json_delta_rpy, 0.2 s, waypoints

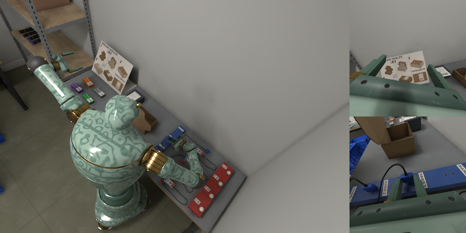R 428 -175 61, 18 84 -50, 98 -21 1, 31. L 391 632 404, 95 -29 -7, -30 -86 -41, 110. Base. Camera -329 -389 1394, 58 18 -80, 49 -85 17

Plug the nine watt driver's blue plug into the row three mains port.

{"right": {"position": {"x": 0.2, "y": 0.2, "z": -6.2}, "rotation": {"roll": -0.7, "pitch": 0.1, "yaw": 0.0}, "grip": 0.00}, "left": {"position": {"x": 0.5, "y": 0.0, "z": -0.1}}, "base": {"forward": 0.1, "left": 0.0, "turn_left": 0.0}}
